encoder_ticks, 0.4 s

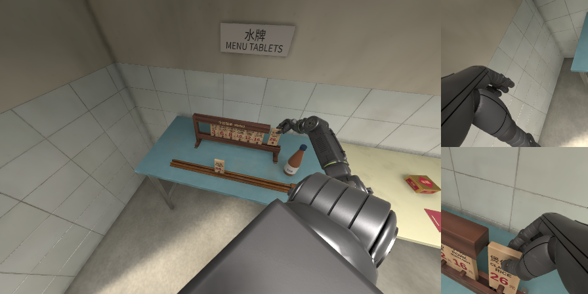R joints -17 48 45 76 71 -52 11, 392 -666 200, 45 32 -83, 65 -75 6, 6, tips 13 28 105, 18 47 106, 3 47 105, -10 46 102, -23 42 92. L joints -4 129 36 114 113 -69 45, 434 249 591, 0 0 -100, -100 0 0, 81, tips 13 10 103, 18 -89 104, 3 -90 105, -11 -90 102, -24 -88 86. Torso joints 731. Base. Head -39 47. Camera 113 -51 719, 53 -43 -73, -62 -78 0
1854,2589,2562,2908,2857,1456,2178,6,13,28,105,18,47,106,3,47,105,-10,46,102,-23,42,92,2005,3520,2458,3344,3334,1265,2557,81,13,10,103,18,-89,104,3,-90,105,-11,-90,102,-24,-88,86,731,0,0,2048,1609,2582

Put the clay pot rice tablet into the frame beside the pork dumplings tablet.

1851,2572,2559,2929,2833,1472,2207,0,12,40,101,17,38,103,3,44,104,-10,43,101,-23,42,92,2005,3520,2458,3345,3334,1265,2557,81,13,10,103,18,-89,104,3,-90,105,-11,-90,102,-24,-88,86,731,0,0,2048,1610,2582
